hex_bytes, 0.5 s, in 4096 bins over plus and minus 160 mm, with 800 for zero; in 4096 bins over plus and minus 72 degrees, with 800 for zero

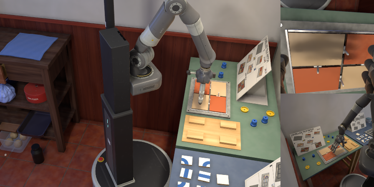R 384 1292 1638, 3 99 14, 21 -14 97, 152, tips 0 -90 176, 30 88 178, 0 88 178, -30 88 178. Base. Camera 1390, 0 63 78, 100 -1 0

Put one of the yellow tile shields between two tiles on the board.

80B8E57C08B97F8802000800800800800800800800800800800800800800800800
